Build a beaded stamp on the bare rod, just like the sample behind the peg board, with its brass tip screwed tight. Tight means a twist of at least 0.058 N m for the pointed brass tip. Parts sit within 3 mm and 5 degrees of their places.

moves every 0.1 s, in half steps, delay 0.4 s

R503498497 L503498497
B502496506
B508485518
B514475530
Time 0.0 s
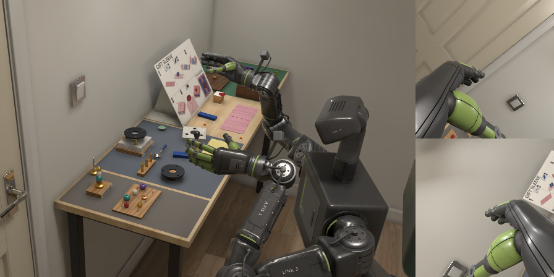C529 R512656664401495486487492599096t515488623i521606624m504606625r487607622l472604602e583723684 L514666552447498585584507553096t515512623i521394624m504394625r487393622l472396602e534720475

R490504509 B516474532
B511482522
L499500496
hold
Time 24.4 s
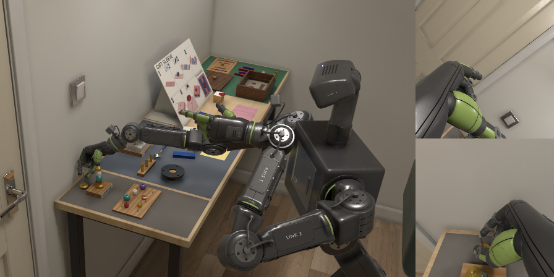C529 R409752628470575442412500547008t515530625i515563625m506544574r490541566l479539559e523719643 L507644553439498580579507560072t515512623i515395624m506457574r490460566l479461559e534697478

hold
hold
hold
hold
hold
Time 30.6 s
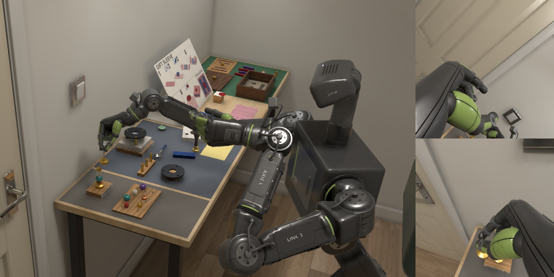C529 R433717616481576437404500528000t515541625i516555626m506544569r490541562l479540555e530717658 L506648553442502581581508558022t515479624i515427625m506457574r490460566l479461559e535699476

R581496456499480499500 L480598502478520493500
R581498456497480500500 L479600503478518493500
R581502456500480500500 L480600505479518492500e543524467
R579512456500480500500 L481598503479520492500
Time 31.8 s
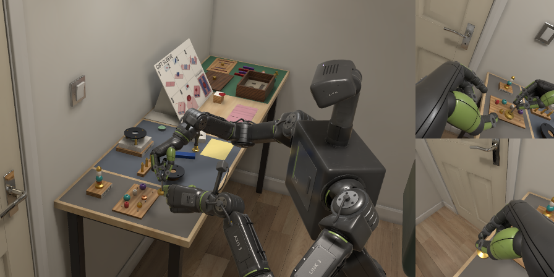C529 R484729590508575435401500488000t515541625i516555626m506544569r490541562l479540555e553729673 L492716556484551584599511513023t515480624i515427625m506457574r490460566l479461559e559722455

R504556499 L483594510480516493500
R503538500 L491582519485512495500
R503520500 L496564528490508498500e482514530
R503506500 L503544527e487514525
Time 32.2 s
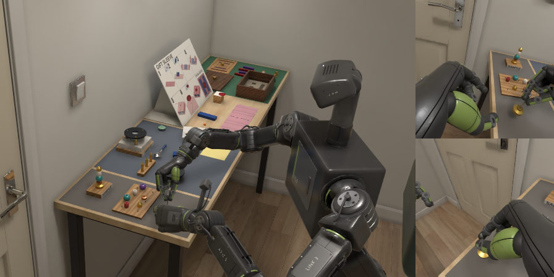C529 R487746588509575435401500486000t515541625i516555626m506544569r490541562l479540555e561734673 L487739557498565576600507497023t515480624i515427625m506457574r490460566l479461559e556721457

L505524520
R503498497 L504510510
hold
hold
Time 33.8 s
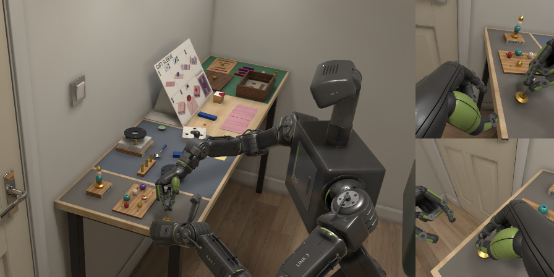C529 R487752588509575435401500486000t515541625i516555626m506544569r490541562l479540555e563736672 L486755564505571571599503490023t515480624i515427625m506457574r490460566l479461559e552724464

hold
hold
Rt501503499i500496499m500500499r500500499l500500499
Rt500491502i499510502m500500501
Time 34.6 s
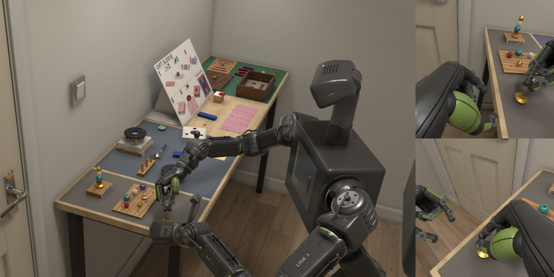C529 R487753588509575435401500486000t515540625i516556626m506544569r490541561l479540555e563736672 L486755564505571571599503490023t515480624i515427625m506457574r490460566l479461559e552724464

Rt500483496i502511497m500500503
Ri501507498m500500503l500500502
Rr500501501
hold
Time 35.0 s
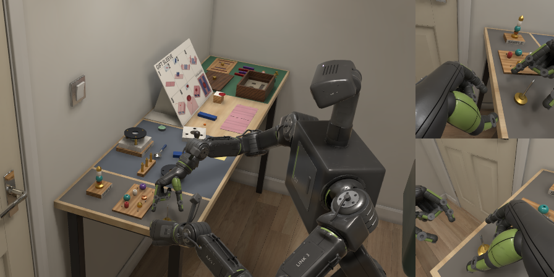C529 R487752588509575435401500486061t515495625i514599626m506544572r490540564l479539558e563736672 L486755564505571571599503490023t515480624i515427625m506457574r490460566l479461559e552724464

R503494500t500509501i500489501
R501482504t500511502i500489502
R498468510503500500500t500513501i500487500
R492456521508496503500t500511496i500487490
R483456529517492506500t500510492i500488487
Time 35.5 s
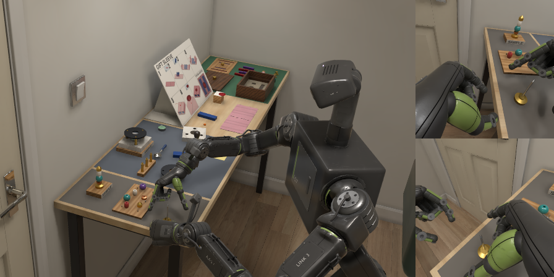C529 R487752588509575435401500486072t515488623i515606624m506544574r490540566l478539560e563736672 L486755564505571571599503490023t515480624i515427625m506457574r490460566l479461559e552724464

R477478531524488508500t500511485i501489484
R474500531528486510500t500510486i501490491
R473508530529486511500t501512490i501490496
R472508531531486513500t501510496i500497500
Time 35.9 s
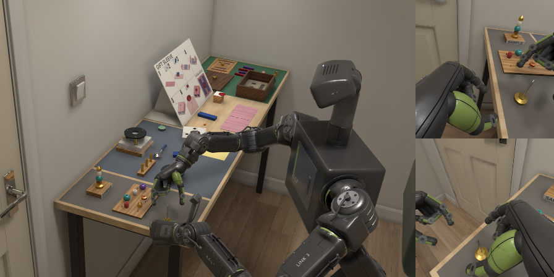C529 R485746592509578439401499484044t515505623i515584620m506544574r490541566l478539560e559731675 L486755564505571571599503490023t515480624i515427625m506457574r490460566l479461559e552724464

R472508531532486511500t501509497i501493497m500500498r500500499l501501499
R473508530532486511500t501503499i501497499m499500500r499500500l501500500
R473510530531484513500m499500500
R473510530531484513500i500500501m500500501r500500501
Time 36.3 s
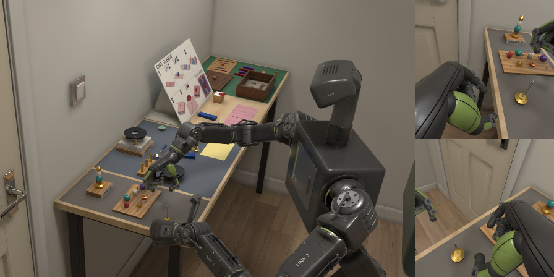C529 R479746600508590457404496473024t516519608i517572608m506544574r490541566l478539560e554727674 L486755564505571571599503490023t515480624i515427625m506457574r490460566l479461559e552724464

R473510530532486511500t500501499i500497499r501500500
R475510529532486511500t500509497i501490496m501500497r500500497l500500498
R473510530531486513500t500501500i500499500m501500500r500499500l500501500
R475510529529486511500t500499501i499503502m500500501r500500501
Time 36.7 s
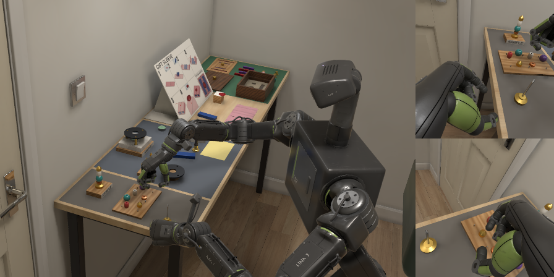C529 R472749608503598480408495461018t517524606i517569607m506544574r490540566l479539560e550724673 L486755564505571571599503490023t515480624i515427625m506457574r490460566l479461559e552724464

R478510526529486511500l500500501
R485514519522490510500
R495520507513494505500i500501500
R503522497506498503500
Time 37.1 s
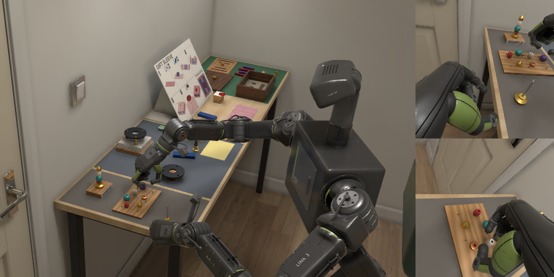C529 R465752615495600504413497451011t517528605i518564606m507544573r490540565l479539559e546722672 L486755564505571571599503490023t515480624i515427625m506457574r490460566l479461559e552724464

hold
R503500497
hold
hold
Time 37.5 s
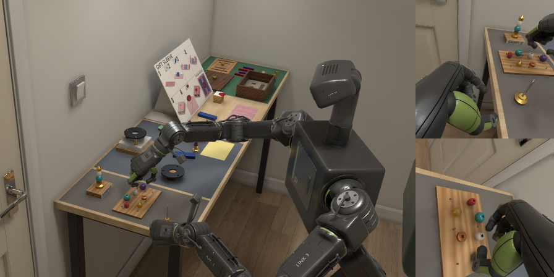C529 R462756619489598517417500445016t517525606i517568608m506544574r490540566l479539560e546723671 L486755564505571571599503490023t515480624i515427625m506457574r490460566l479461559e552724464

R504504496
R508512490
R509522486
R511528485
R509528489
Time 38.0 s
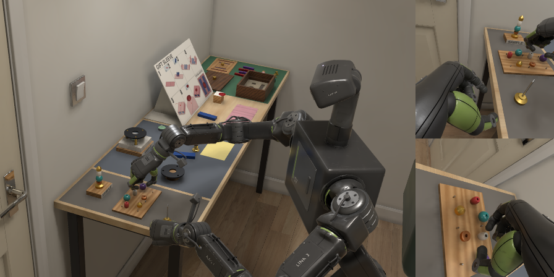C529 R462757619488598517416500445016t517525606i517568608m506544574r490540566l479539560e546723671 L486755564505571571599503490023t515480624i515427625m506457574r490460566l479461559e552724464

R506524495
R503520500
R501514499
R501506499
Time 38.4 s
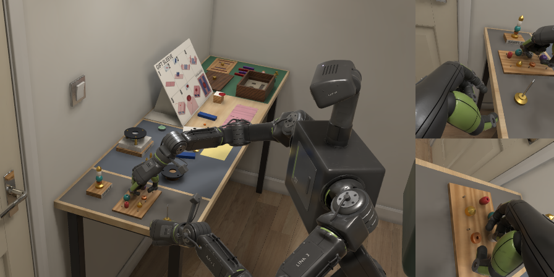C529 R463763616489598517417500445016t517525606i517568608m506544574r490540566l479539560e547725670 L486755564505571571599503490023t515480624i515427625m506457574r490460566l479461559e552724464

hold
R504504499
Ri500501501
Rt500505500i500496501
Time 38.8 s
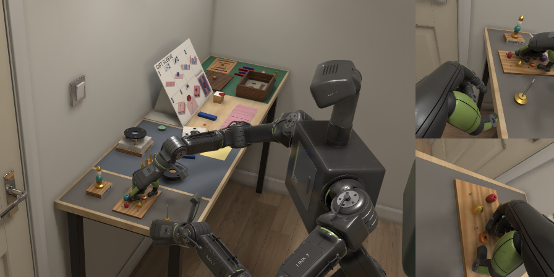C529 R463766616488598517416499445016t517525606i517568607m506544574r490540566l479539560e548727670 L486755564505571571599504490023t515480624i515427625m506457574r490460566l479461559e552724464

R504500499501498499500
R504498499501496499500
R504498499t500502500i500496501
Rt500502500i500496500
Ri500495500
Ri500500501
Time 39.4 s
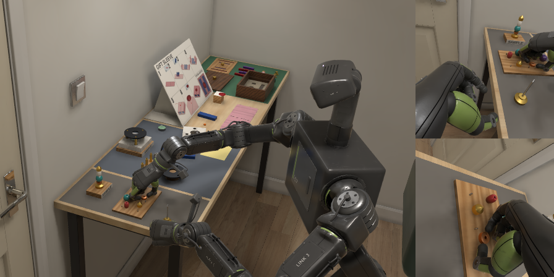C529 R463766616488598517417499444010t517529606i518564607m506544574r490540566l479539560e548727670 L486755564505571571599503490023t515480624i515427625m506457574r490460566l479461559e552724464

Ri500499499m500500499r500500499l500500499
Rt501502499i501498499m500500497r500500497l501500497
R501494499
R501488499t501502499i501496499m500500497r500500497l501500497
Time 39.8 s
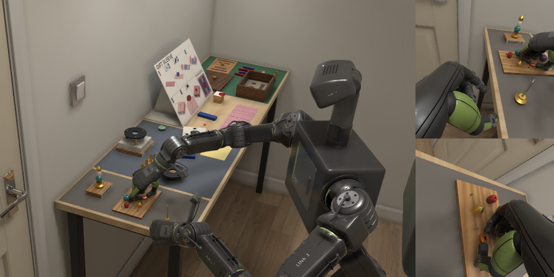C529 R463766616488598517417500444007t517531606i518561608m506544574r490540566l479539560e548727670 L486755564505571571599504490023t515480624i515427625m506457574r490460566l479461559e552724464

R501478499t500502499i500496499m500500497r499500497l500500498
R503470497m500500497l500500498
R511456488500504500500i500498499m500500497r500501498l500501499
R520446477500506500500l500501499
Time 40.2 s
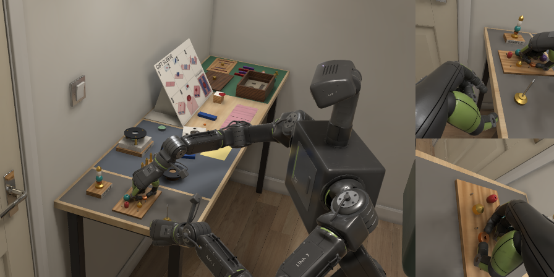C529 R463766616488598517417500444006t518531606i519561607m506544571r491540563l479539557e548727670 L486755564505571571599503490023t515480624i515427625m506457574r490460566l479461559e552724464

R536448456500510500500t500501499r500501499
R551456437500516500500
R559460431500518500500
R560462429500518500500
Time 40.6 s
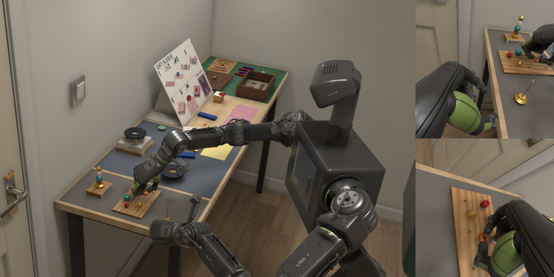C529 R465759615489598517416500445006t518532606i518561608m506544568r490541561l479540555e547725670 L486755564505571571599503490023t515480624i515427625m506457574r490460566l479461559e552724464

R554466437501516499500
R546476447501514499500i501497499
R529492466t500502499
R513510485i501496499r500501499
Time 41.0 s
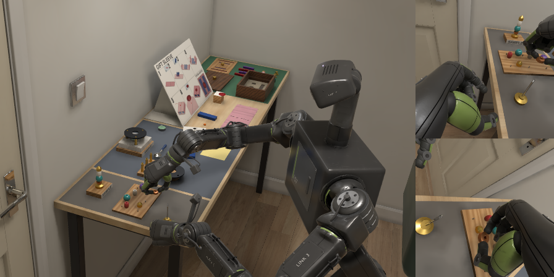C529 R476749602490598518411499455006t518532606i518561608m506544567r490541560l479540554e543726666 L486755564505571571599503490023t515480624i515427625m506457574r490460566l479461559e552724464

R504510496499502499500m500500499
Rt500501499i500497499
R503498500500500500500m500500501
Rm500500501r500499501
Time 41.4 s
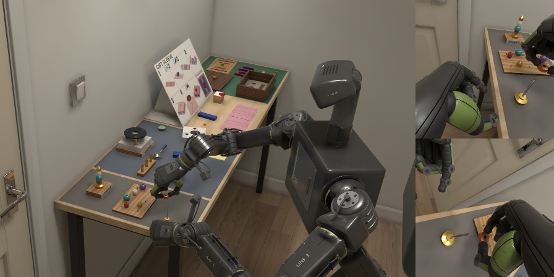C529 R484746593492598519407500463006t518532606i519561608m506544567r490541560l479540554e538729658 L486755564505571571599503490023t515480624i515427625m506457574r490460566l479461559e552724464

R503498497
R505500490
R509500483
R511504482
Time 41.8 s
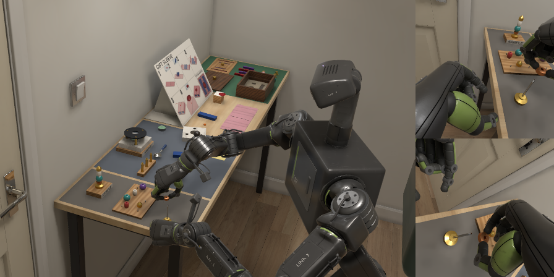C529 R484747593492598519407500463005t518532606i518561608m506544567r490542560l479540554e539730658 L486755564505571571599503490023t515480624i515427625m506457574r490460566l479461559e552724464

R509506483
R506508489
R503510497
R503516500e505500506
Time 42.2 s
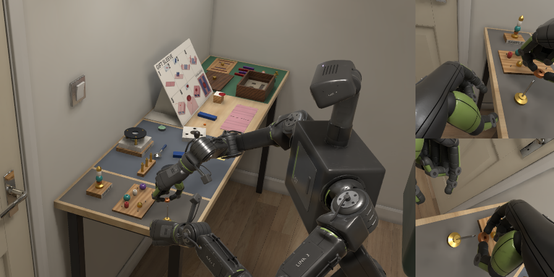C529 R485748590492598519407500463005t518532606i518561608m506544568r490541560l479540554e538731657 L486755564505571571599503490023t515480624i515427625m506457574r490460566l479461559e552724464

R503522500
R503530500
R503540500
R503542500
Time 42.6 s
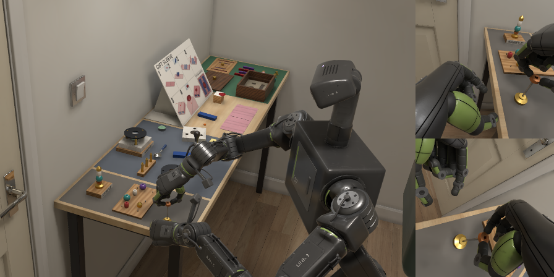C529 R486751589492598519407500463006t518532606i518561608m506544568r490541560l479540554e538732656 L486755564505571571599503490023t515480624i515427625m506457574r490460566l479461559e552724464

R503538500
R503526500
R503516500
R501508499
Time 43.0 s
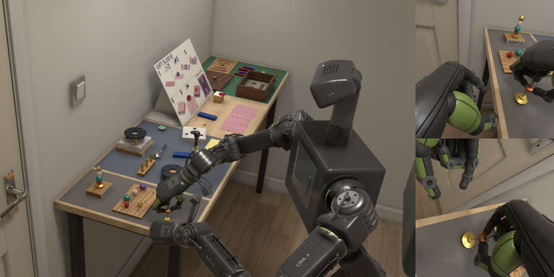C529 R486760589493598519407500463006t518532606i518561608m506544568r490541560l479540554e542735657 L486755564505571571599503490023t515480624i515427625m506457574r490460566l479461559e552724464

hold
hold
hold
Rt499501500
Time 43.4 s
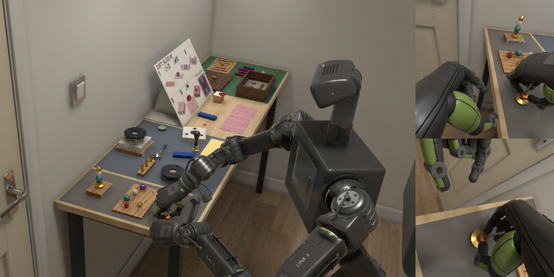C529 R486764589492598519407500463005t518532606i518561608m506544568r490541560l479540554e544736657 L486755564505571571599503490023t515480624i515427625m506457574r490460566l479461559e552724464

Ri500496498
Ri500497499
R503498500500498500500i500499500
Rt500499499i500501500
Rt501497501i500503500
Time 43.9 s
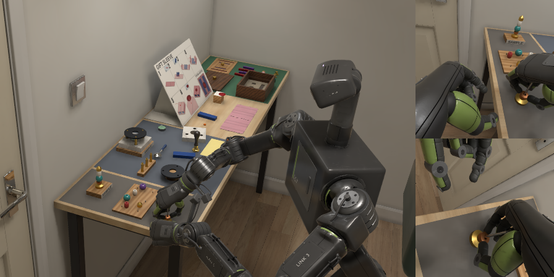C529 R486764589492598519407500463005t517532606i518561608m506544568r490541560l479540554e544736657 L486755564505571571599503490023t515480624i515427625m506457574r490460566l479461559e552724464

R500498500t500495501i500504500
R500490500t500493500i500507499m500500502r500500502l500500502
R500476503t499496500i499505500m500500504r500499503l500499503
R498456504m500500505r500499504l500499504
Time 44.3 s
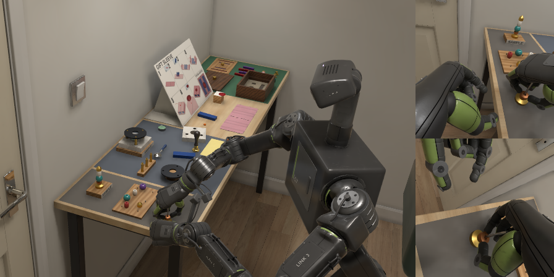C529 R486764589492598519407500463007t517531606i518562608m506544568r490541560l479540554e544736657 L486755564505571571599503490023t515480624i515427625m506457574r490460566l479461559e552724464

R497438508m500500504
R495428510r500500502
R497428508r500500502l501500501
R498442507m500500501
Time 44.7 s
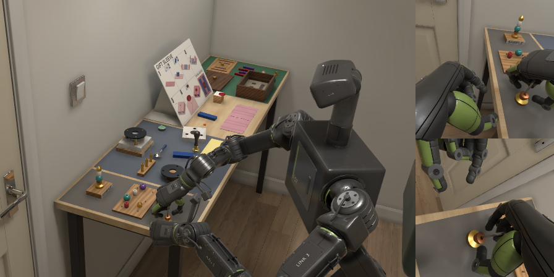C529 R486759589492598519407500463016t517525607i517569608m506543571r490540563l478539557e542735657 L486755564505571571599503490023t515480624i515427625m506457574r490460566l479461559e552724464

R500462506
R500480503
R501492501
hold
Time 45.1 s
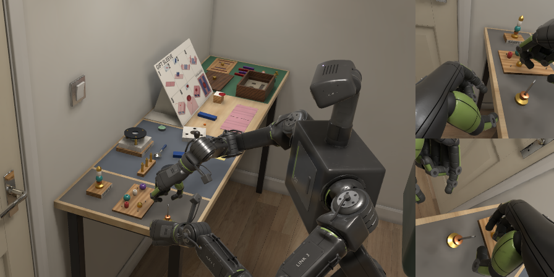C529 R485747591492598519407500463016t517525607i517569608m506543573r490540566l479539559e538730657 L486755564505571571599503490023t515480624i515427625m506457574r490460566l479461559e552724464

hold
hold
hold
hold
hold
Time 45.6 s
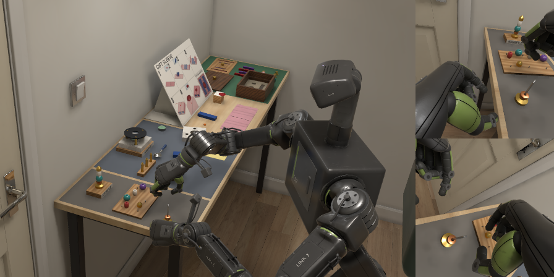C529 R485743592492598519407500463016t517525607i517569608m506543574r490540566l479539559e537728657 L486755564505571571599503490023t515480624i515427625m506457574r490460566l479461559e552724464

R501500499
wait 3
Ri500500501
Rt501496506i499506508
Rt502484515i498519516
Rt499472516i498530514
Rt499469510i500525507
Rt498478502
Rt499490499i501507499
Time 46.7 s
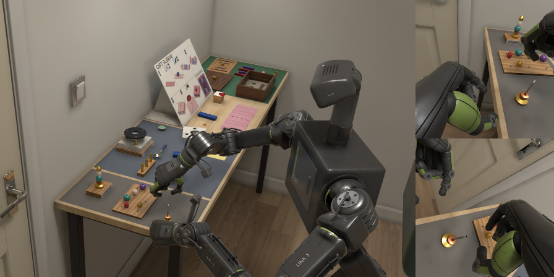C529 R485743592492598519407500463021t517523610i516573614m506543574r490540566l479539559e537729657 L486755564505571571599503490023t515480624i515427625m506457574r490460566l479461559e552724464

Rt499496499i500504499
hold
hold
R498498504497500500500t500512501i500491501
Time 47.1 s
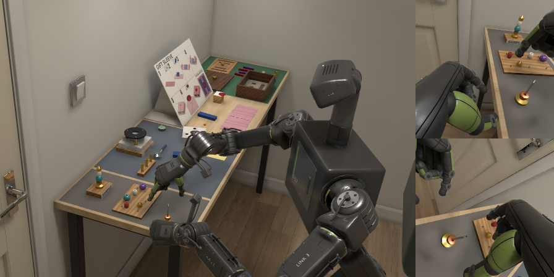C529 R485743592492598519407500463066t516491624i515602625m506543574r490540566l479539559e537729657 L486755564505571571599503490023t515480624i515427625m506457574r490460566l479461559e552724464

R492498510492502500500i500489502
R482500519485508498500t500514501i500487501
R473502527478510496500t499512500i499487500
R467506532472512496500t499513500i499489500
R464506535470514497500t500512500i500489500e527498530
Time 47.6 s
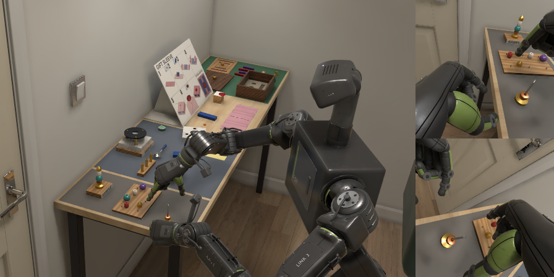C529 R484743593493598516407499463059t516497624i515597625m506543574r490540566l479539559e538729658 L486755564505571571599503490023t515480624i515427625m506457574r490460566l479461559e552724464

R463506536470514497500t500511500i500488500
R463504536469514496500t500510500i500488500
R463506536469514496500t500502500i501497500
R463506536469516496500t501514497i502485497m500500498r500501498l500500499
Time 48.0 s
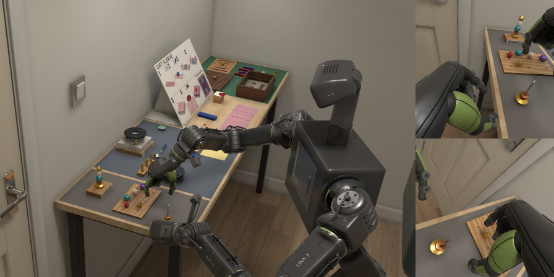C529 R478745598496600500405496471039t515510624i514585625m506543574r490540566l479539559e542729663 L486755564505571571599503490023t515480624i515427625m506457574r490460566l479461559e552724464

R464506535469516496500t500502500i500498500m499500500r499500500l500500501
R464506535469514496500t500502500i500497500m500500501l500500501
R464508535470514497500i499505501m500500501r500500501l500500501
R464508535470514497500
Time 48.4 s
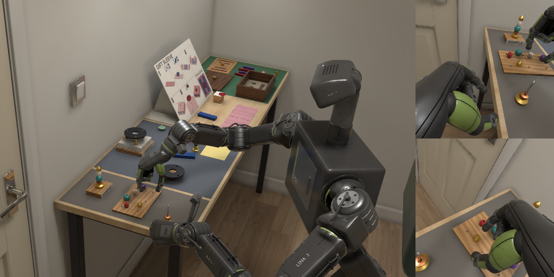C529 R469747605499597477402495482025t515519624i515574626m506543574r490540566l479539559e547729668 L486755564505571571599503490023t515480624i515427625m506457574r490460566l479461559e552724464

R466508537469516496500t500499500
R467508535469516496500
R467510530470514497500
R472512523476512497500
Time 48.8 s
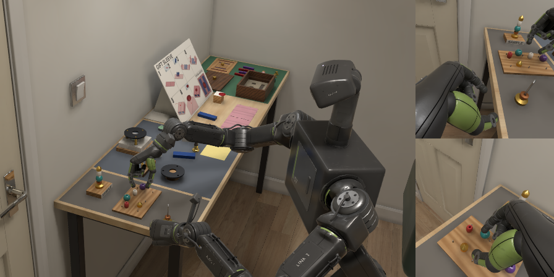C529 R459748613499588452400496495019t515523624i515571625m506543574r490540566l479539560e551732669 L486755564505571571599504490023t515480624i515427625m506457574r490460566l479461559e552724464

R484514506486508499500
R495516494494502500500
R500510492
R502500496
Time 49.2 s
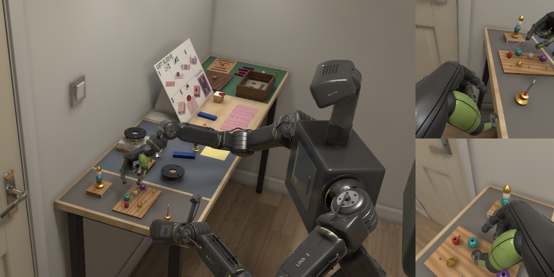C529 R452751619496575434400500506020t515522624i515571625m506543574r490540566l479539560e551734666 L486755564505571571599503490023t515480624i515427625m506457574r490460566l479461559e552724464

R503498497
hold
R503498497
R502500490
